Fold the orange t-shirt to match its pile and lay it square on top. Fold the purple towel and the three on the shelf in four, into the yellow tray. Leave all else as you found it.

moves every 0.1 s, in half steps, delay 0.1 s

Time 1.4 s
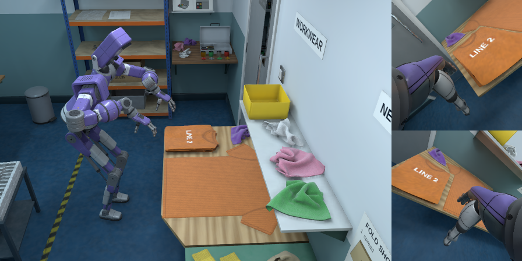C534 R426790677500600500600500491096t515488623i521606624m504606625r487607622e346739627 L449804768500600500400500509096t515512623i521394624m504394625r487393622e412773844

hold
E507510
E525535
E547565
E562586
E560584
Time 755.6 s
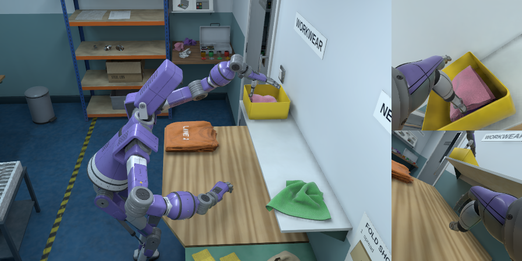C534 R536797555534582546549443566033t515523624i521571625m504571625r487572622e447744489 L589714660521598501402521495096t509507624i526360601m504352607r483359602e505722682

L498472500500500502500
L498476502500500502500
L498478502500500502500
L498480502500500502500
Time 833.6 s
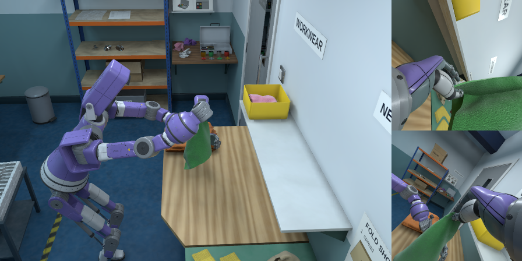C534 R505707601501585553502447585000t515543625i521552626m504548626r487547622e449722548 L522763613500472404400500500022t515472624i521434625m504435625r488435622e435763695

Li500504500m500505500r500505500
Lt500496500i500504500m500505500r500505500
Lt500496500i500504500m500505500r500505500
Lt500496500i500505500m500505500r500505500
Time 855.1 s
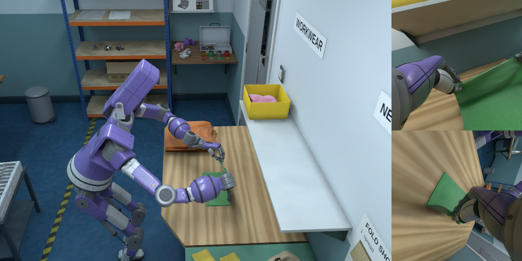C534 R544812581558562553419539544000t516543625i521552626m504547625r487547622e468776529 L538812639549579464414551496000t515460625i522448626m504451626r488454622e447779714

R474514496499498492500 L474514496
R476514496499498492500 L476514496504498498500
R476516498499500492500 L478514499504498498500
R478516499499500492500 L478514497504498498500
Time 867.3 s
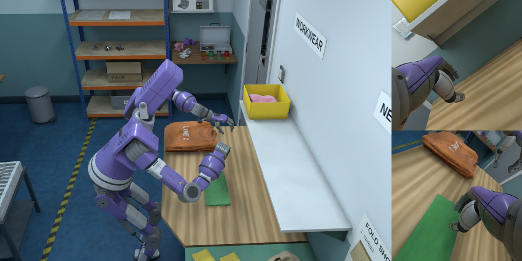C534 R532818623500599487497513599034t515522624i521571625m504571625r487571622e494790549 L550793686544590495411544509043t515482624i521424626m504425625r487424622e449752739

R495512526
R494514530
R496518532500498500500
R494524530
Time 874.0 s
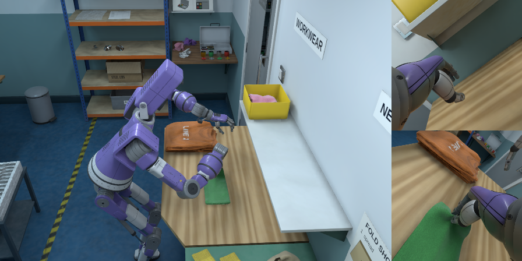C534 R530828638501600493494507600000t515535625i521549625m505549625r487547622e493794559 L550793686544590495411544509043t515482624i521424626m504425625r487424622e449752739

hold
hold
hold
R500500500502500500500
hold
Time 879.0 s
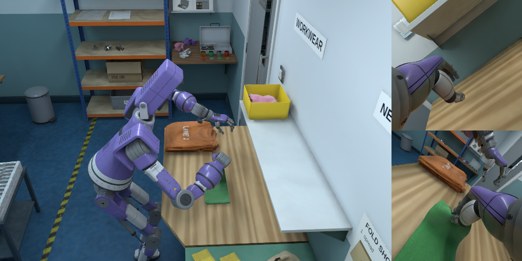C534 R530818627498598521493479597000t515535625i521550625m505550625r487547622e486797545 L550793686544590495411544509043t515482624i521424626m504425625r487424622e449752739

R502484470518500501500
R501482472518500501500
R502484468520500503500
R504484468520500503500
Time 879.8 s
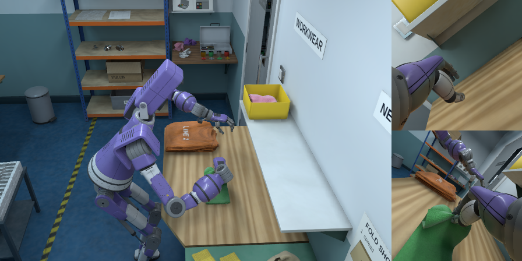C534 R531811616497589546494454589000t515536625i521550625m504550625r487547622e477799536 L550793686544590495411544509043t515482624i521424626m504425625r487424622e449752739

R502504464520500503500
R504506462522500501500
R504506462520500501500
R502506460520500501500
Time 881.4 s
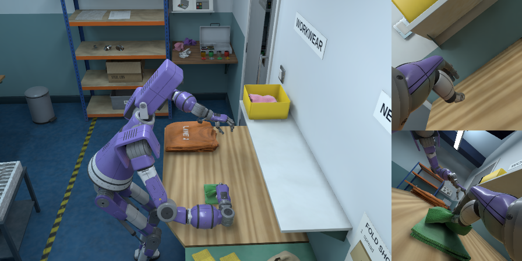C534 R533824588495559580496419559000t515537625i521550626m504550626r487547622e468804534 L550793686544590495411544509043t515482624i521424626m504425625r487424622e449752739

R501522490
R500518492498500500500
R500512496
hold
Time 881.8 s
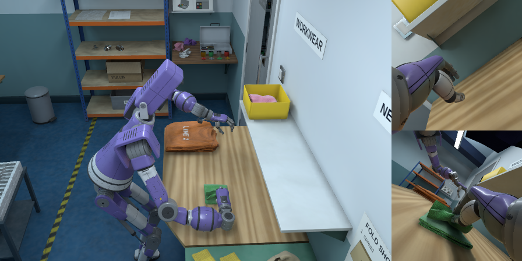C534 R533828586495560580496420560000t515537625i521550626m504550626r487547622e469804535 L550793686544590495411544509043t515482624i521424626m504425625r487424622e449752739

hold
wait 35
R500498498t506542477
Rt505534483i498480490m500492495r500504500
R500498496t502512495i499500499m500505499r500512501
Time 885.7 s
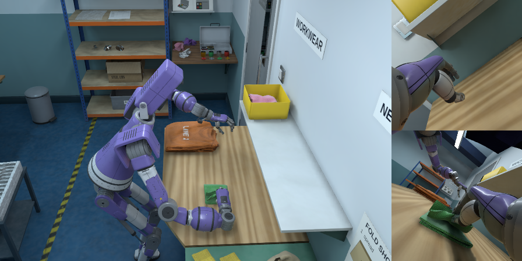C534 R533828586495560580496420560000t515537625i521550626m504551626r487547622e470803535 L550793686544590495411544509043t515482624i521424626m504425625r487424622e449752739

R500498496t501492500i500514500m500513500r499519500
R500496496t501488500i500517501m501514500r500514500
R500496496t501485501i500517499m500515500r501509499
R500496496t500492500i500508499m500507500r501505500
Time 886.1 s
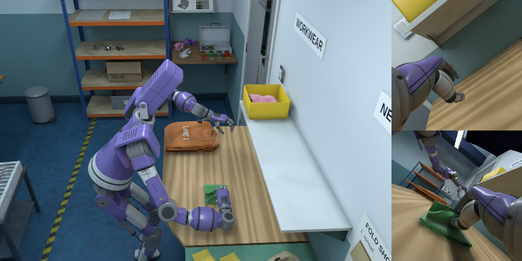C534 R533827585495560580496420560015t515532624i521562626m504562625r486564622e470803534 L550793686544590495411544509043t515482624i521424626m504425625r487424622e449752739

R500496496t500498500i500501499
R500496496t500501500m500499500
R500496496
R500498496
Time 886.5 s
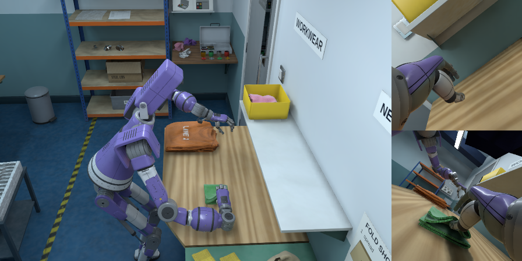C534 R533826584495560580496420560029t515525624i521569625m504569625r487569622e469803534 L550793686544590495411544509043t515482624i521424626m504425625r487424622e449752739

R500498496
hold
hold
hold
R503496482496500500500
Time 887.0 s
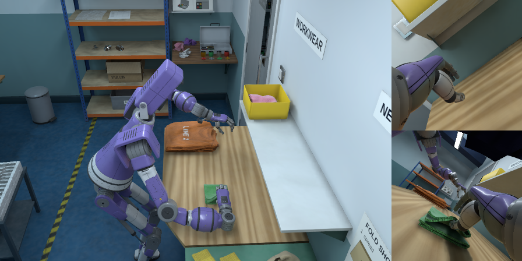C534 R533826584495560580496420560028t515525625i521569625m504568625r487569622e469803533 L550793686544590495411544509043t515482624i521424626m504425625r487424622e449752739

R504492462494500500500
R503488450492502500500
R501482450490506499500e488482461
R502474456488514499500
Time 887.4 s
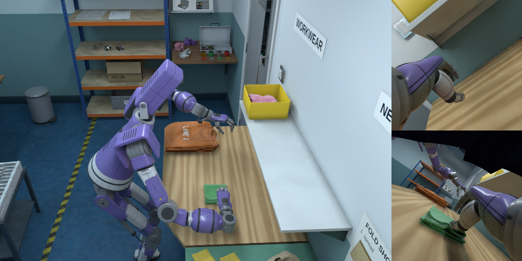C534 R533825577495563578496422563028t515525625i521569625m504568625r487569622e470801530 L550793686544590495411544509043t515482624i521424626m504425625r487424622e449752739

R500466460486522499500
R498456464486528501500
R498450466486530501500
R500450468488532501500
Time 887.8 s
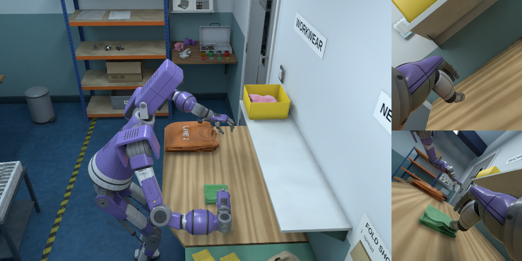C534 R534820569504569572504428569028t515525625i521569625m504568625r487569622e461798520 L550793686544590495411544509043t515482624i521424626m504425625r487424622e449752739

R502454466490534503500
R502456466490534503500
R502458468492532504500
R502460470494532504500
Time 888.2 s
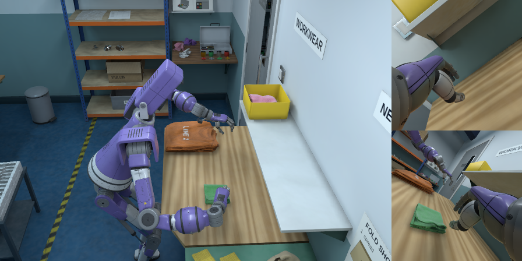C534 R535809561520577561525436573028t515525625i521569625m504568625r487569622e450794512 L550793686544590495411544509043t515482624i521424626m504425625r487424622e449752739

R501462472494530502500e459474470
R501468476494526502500
R503470480494522502500
R503476484496520502500
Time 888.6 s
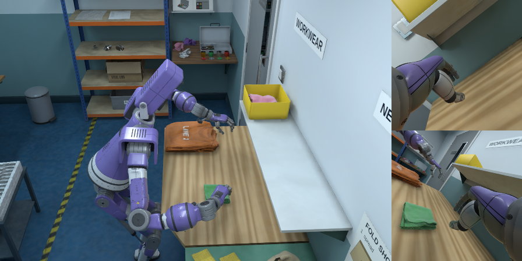C534 R535801555530580552541440569028t515525625i521569625m504568625r487569622e442789506 L550793686544590495411544509043t515482624i521424626m504425625r487424622e449752739

R503482488496516502500
R500492494
hold
hold
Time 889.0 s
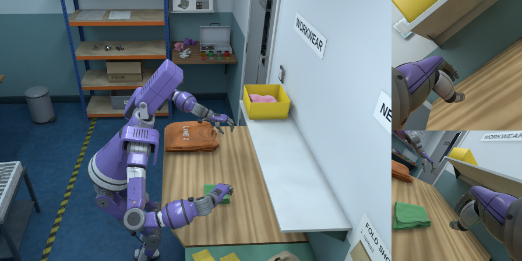C534 R536797552534582546549443566028t515525625i521569625m504568625r487569622e439786503 L550793686544590495411544509043t515482624i521424626m504425625r487424622e449752739

hold
L500502496
L501510484496500504500
L502522468494498508500
L503532450491496512500e541520484
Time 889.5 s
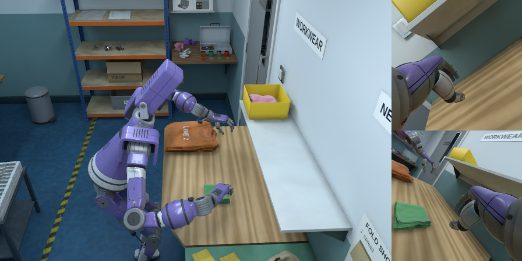C534 R536797552534582546549443566028t515525625i521569625m504568625r487569622e439786503 L550793685544590495411544509043t515482624i521424626m504425625r487424622e450753738

L502542430487496513500e553526477
L500546414487496515500e564530469
L493552398487496519500e574536458
L488550387489494521500e581534450
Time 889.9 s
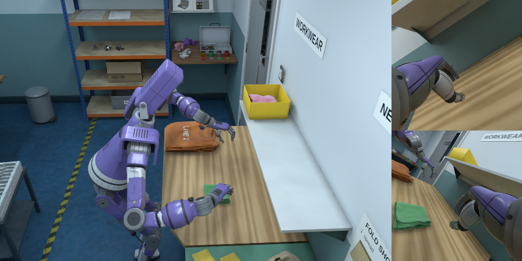C534 R536797552534582546549443566028t515525625i521569625m504568625r487569622e439786503 L550802671534593488406535503043t515482624i521424626m504425625r487424622e460758734

L478552377491496522500e585534438
L471548370495496520500e590530427
L461544366499496518500e590524415
L455536370503496514500e589518404
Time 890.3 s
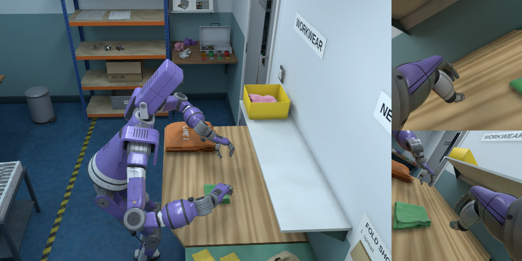C534 R536797552534582546549443566028t515525625i521569625m504568625r487569622e439786503 L545813646521596483402520498043t515482624i521424626m504425625r487424622e477765722

L448528379507498510500e579510400
R500500500 L444522391510498507500e571504396
L443512399510498501500e564498391
L446508415512498495500e551494394
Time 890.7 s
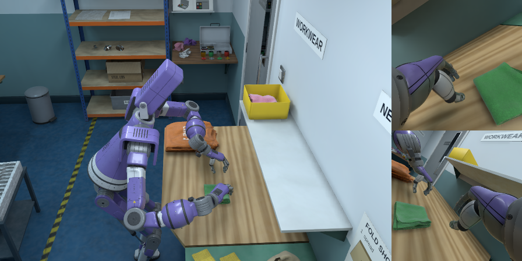C534 R536797552534582546549443566028t515525625i521569625m504568625r487569622e439786503 L534819620513598487401513496043t515482624i521424626m504425625r487424622e495768701

L448502427512498491500e543490396
L453496440511498489500e533486406
L459494450511500489500e524486415
L464492460509500488500e516486427
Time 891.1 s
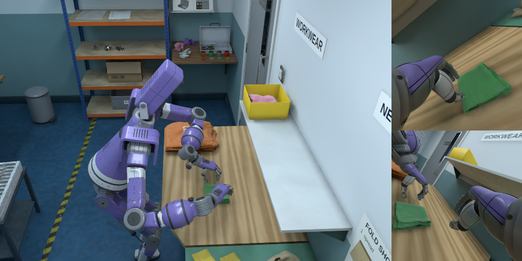C534 R536797552534582546549443566028t515525625i521569625m504568625r487569622e439786503 L524820605520598496402519495043t515482624i521424626m504425625r487424622e504766679

L471494470507500488500e511488438
L479494479505500490500e506490456
L487496487502500494500e504494470
L494496494e501496486
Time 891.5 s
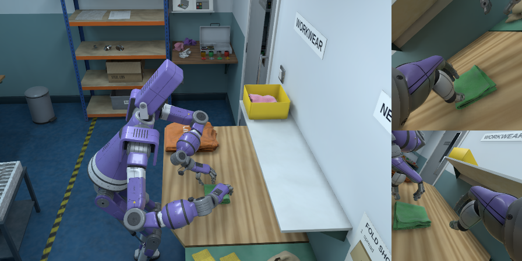C534 R536797552534582546549443566028t515525625i521569625m504568625r487569622e439786503 L518819598528596500404528496043t515482624i521424626m504425625r487424622e506764666

R500500500
L500500500500500500500
L500502500
hold
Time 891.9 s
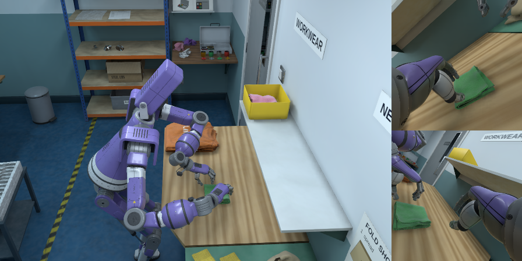C534 R536797552534582546549443566028t515525625i521569625m504568625r487569622e439786503 L517818598529596501404529496043t515482624i521424626m504425625r487424622e506763664

L500502498
L500508496
L502514494
L502520494
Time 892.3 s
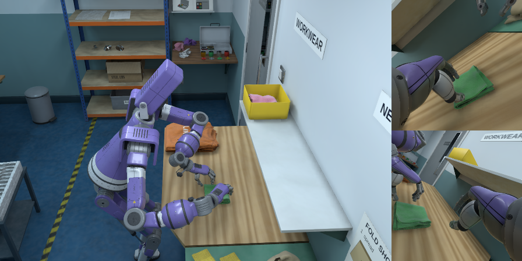C534 R536797552534582546549443566028t515525625i521569625m504568625r487569622e439786503 L517819597529596501404529496043t515482624i521424626m504425625r487424622e506764664

L502522494
L502526492
L502528492500502498500
L502530492
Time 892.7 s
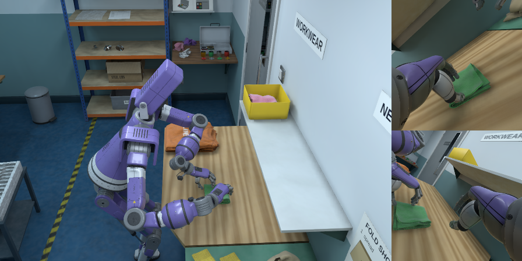C534 R536797552534582546549443566028t515525625i521569625m504568625r487569622e439786503 L518824595529596501404529496043t515482624i521424626m504425625r487424622e505766663

L502530496
L502528498e496508494
L502528500
L502526500
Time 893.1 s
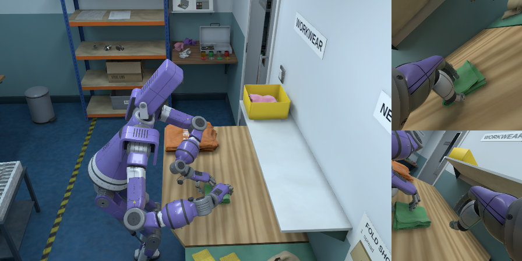C534 R536797552534582546549443566028t515525625i521569625m504568625r487569622e439786503 L518830595530595501405530497043t515482624i521424626m504425625r487424622e504769661

L502522500
L502518500
L502512500
hold
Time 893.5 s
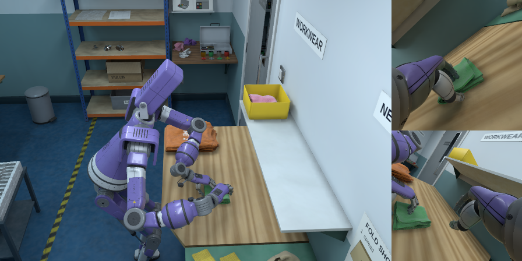C534 R536797552534582546549443566028t515525625i521569625m504568625r487569622e439786503 L518834595530595501405530497042t515481624i521424626m504425625r487424622e503771661

hold
hold
L502506502502500500500
Lt501495501i500505500m500504501r500505500
hold
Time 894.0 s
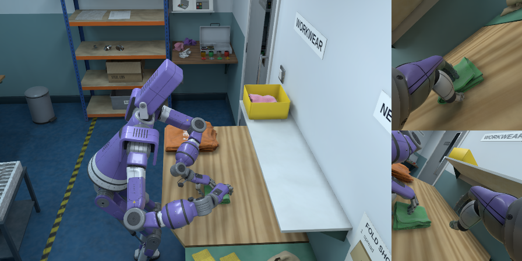C534 R536797552534582546549443566028t515525625i521569625m504568625r487569622e439786503 L518834595529596501404529497042t515481624i521424626m504425625r487424622e503771661

Lt500495500i500506500m500505500r500505500
Lt500495500i500506500m500506500r500506500
Lt500495500i500506500m500506500
Li500506500m500506500r500506500
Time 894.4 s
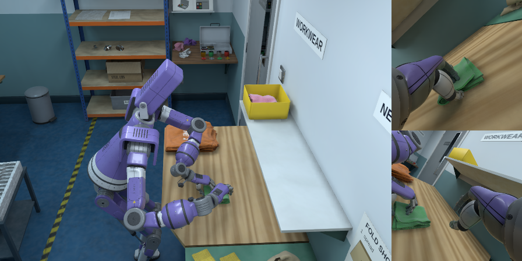C534 R536797552534582546549443566028t515525625i521569625m504568625r487569622e439786503 L519835595529596501404529497029t515475625i521431626m504431626r487431622e503771661

Lt500495500i500507500m500506500r500506500
Lt500495499i500507499m500507499r500506500
Lt500494499i500508499m500507499r500506500
Lt500495500i500508499m500507499r500506500
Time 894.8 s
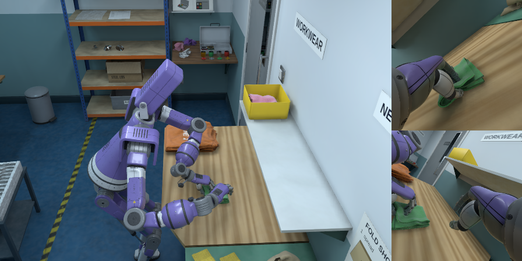C534 R536797552534582546549443566028t515525625i521569625m504568625r487569622e439786503 L519835595530595501405530497021t515472625i521436626m504436626r487437622e503771661

Lm500506499r500506499
Lt500495500i500508499m500506499r501507499
Lt500498499i500502499m500506499r501506500
Lm500506499r500505500
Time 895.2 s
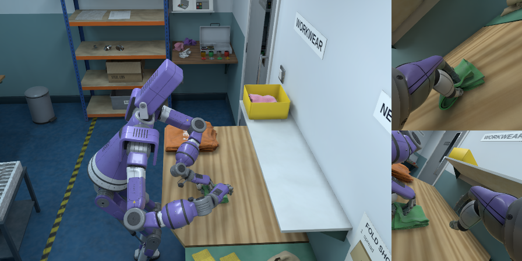C534 R536797552534582546549443566028t515525625i521569625m504568625r487569622e439786503 L519834595530595501405530497014t515470625i521441626m504441626r487445622e503771661

Lm500507499r500506500
Lt500489497i500508498m500503498r500502499
Lt502473491i499517495m500507496
Lt504462482i499523490m501511494
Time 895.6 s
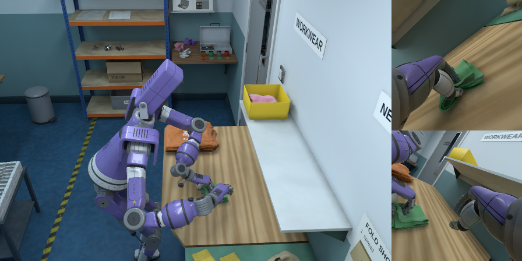C534 R536797552534582546549443566028t515525625i521569625m504568625r487569622e439786503 L519834595530595501405530497009t515467624i521442625m504444626r487448622e503771661

Lt505462480i498524488m501512494
Lt506464480i500524488r500502500
Lt506464480i500525488m500513494
L500508500
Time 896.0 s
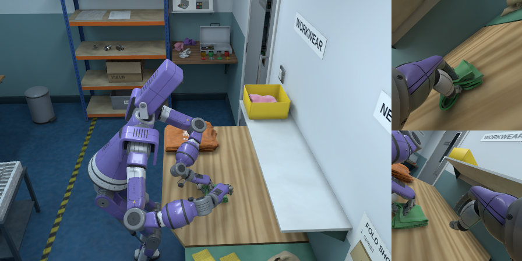C534 R536797552534582546549443566028t515525625i521569625m504568625r487569622e439786503 L519834595530595501405530497004t515462623i521443626m504444625r487448622e503771661

L502508500t505464480m501514494r500502499
Lt505463480i499526488r500503499
L502508502
Li498527487m500514493
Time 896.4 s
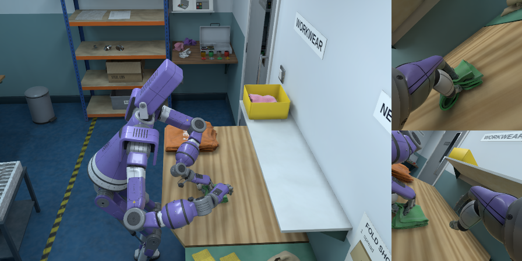C534 R536797552534582546549443566028t515525625i521569625m504568625r487569622e439786503 L519834595530595501405530497003t515462623i520443626m505445626r487450622e503771661

L502510500
Lt505462479r501502500
L502510502
hold
L502512502i497527487
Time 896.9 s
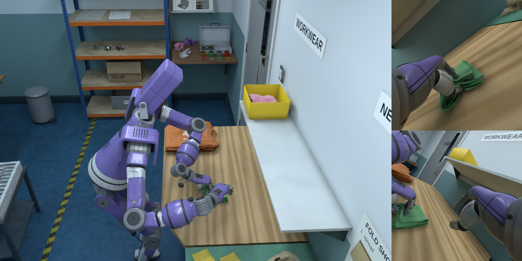C534 R536797552534582546549443566028t515525625i521569625m504568625r487569622e439786503 L519834595530595501405530497002t516462623i522444626m502446625r488451622e503771661

L504512502
Lr500502500
Lm503513494
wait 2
Lm501513493
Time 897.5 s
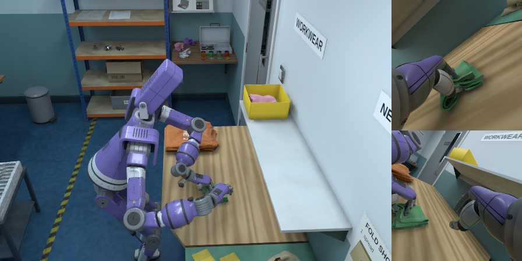C534 R536797552534582546549443566028t515525625i521569625m504568625r487569622e439786503 L519834595530595501405530497002t517462623i522444626m503446625r487452622e503771661

hold
L502510502t504461478
L502506502500500500500i497528487
L502502502
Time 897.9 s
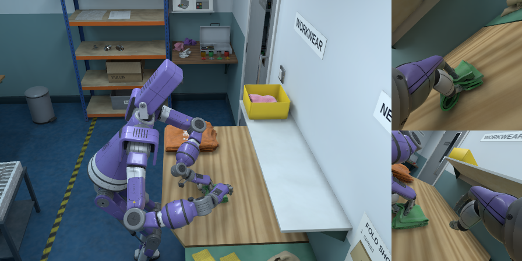C534 R536797552534582546549443566028t515525625i521569625m504568625r487569622e439786503 L519834594530595501405530498002t516462623i522444626m501447625r487453622e503771661

L502498502500500498500m504513494
L502494502500498496500t505460478i497528486
L502488502500498496500t505459478e504490494
L502484500500500496500m503513493
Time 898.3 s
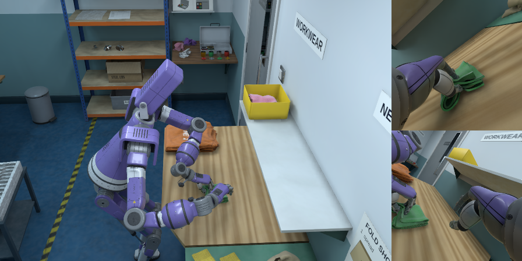C534 R536797552534582546549443566028t515525625i521569625m504568625r487569622e439786503 L520833595532595501405532497002t517463624i522445627m503448626r488453622e503771661

L502482500500500496500i497529486m502514493
L500484500500500496500
L500484500500500496500t503459477
L502488498
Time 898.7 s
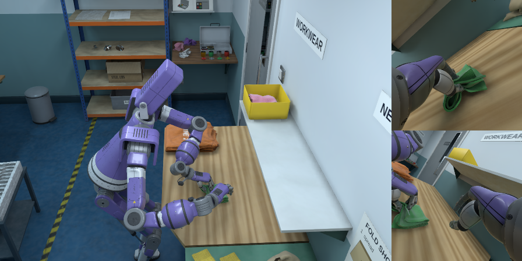C534 R536797552534582546549443566028t515525625i521569625m504568625r487569622e439786503 L520830595535594501406535497001t519463624i522445627m509448626r488453622e504769661

L502490498500500498500
L500494500500500498500
hold
hold
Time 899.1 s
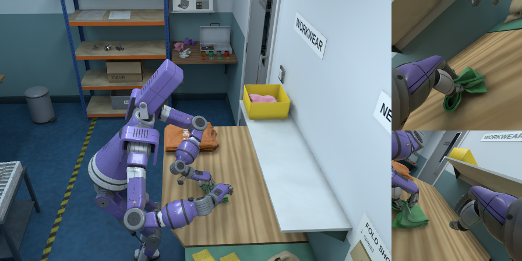C534 R536797552534582546549443566028t515525625i521569625m504568625r487569622e439786503 L520828595536593501407536497001t518463624i522445627m509448626r488453622e505768661

L500500500
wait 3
L502496500500500498500
L502490500
L504486500500500496500
L506482500
L506480500500500496500
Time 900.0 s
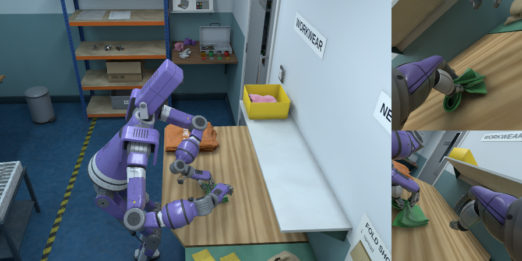C534 R536797552534582546549443566028t515525625i521569625m504568625r487569622e439786503 L521826595537593501407537498001t518462624i522444627m509448626r488453622e505767661

L508478500500500496500
L508476498500502494500e506480498
L510474499500502494500
L510476501500500494500
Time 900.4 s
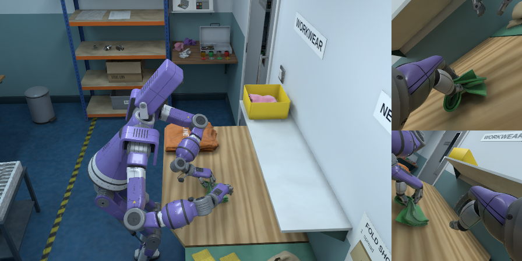C534 R536797552534582546549443566028t515525625i521569625m504568625r487569622e439786503 L523821595540592501409540498001t518462624i522444627m509448626r488453622e506765661

L512474501500500494500
L514472501500502494500
L514472501
L514472501500502498500
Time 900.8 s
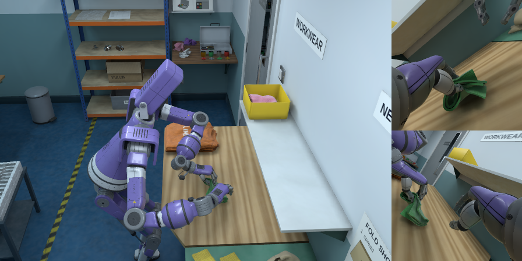C534 R536797552534582546549443566028t515525625i521569625m504568625r487569622e439786503 L525816595544590501410544499001t518462624i522444627m509448626r488453622e507761661

L516472499500502498500e508474508
L516474499500502498500
L516474499500502498500
L516474499500502498500
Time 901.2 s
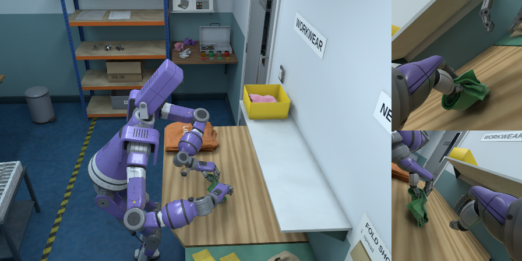C534 R536797552534582546549443566028t515525625i521569625m504568625r487569622e439786503 L528811595545589500411545500001t518462624i522444627m509448626r488453622e508757663

L516476501500502498500
L516480501500502498500
L514480501498502498500
L512482499498502498500
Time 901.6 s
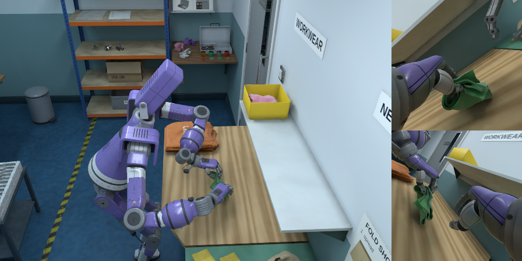C534 R536797552534582546549443566028t515525625i521569625m504568625r487569622e439786503 L531805595546589500411546502001t519462624i522444627m509448626r488453622e509753665

L512484499500502498500
L510488501e502484502
L508490500500502498500
L506494500
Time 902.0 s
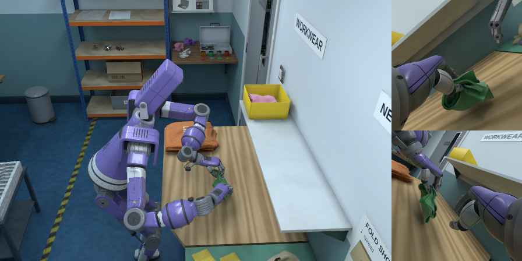C534 R536797552534582546549443566028t515525625i521569625m504568625r487569622e439786503 L534802594547588499412547503001t519462624i522444627m509448626r488453622e509751666

L502498500
hold
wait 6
Lr501492500
hold
